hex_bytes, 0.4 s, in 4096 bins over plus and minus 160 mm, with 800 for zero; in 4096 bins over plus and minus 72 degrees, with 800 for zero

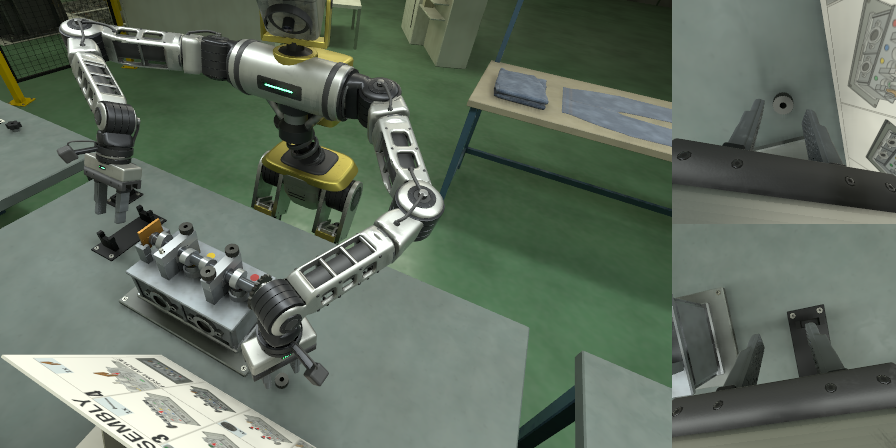R -452 558 592, -19 91 -38, -90 0 44, 49. L -44 637 286, 0 100 0, -84 0 -53, 45. Base. Camera 681, 6 68 73, 100 -9 0

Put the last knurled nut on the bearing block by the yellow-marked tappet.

8008008008008008008DD7FE7E6962800800800F4A800800800
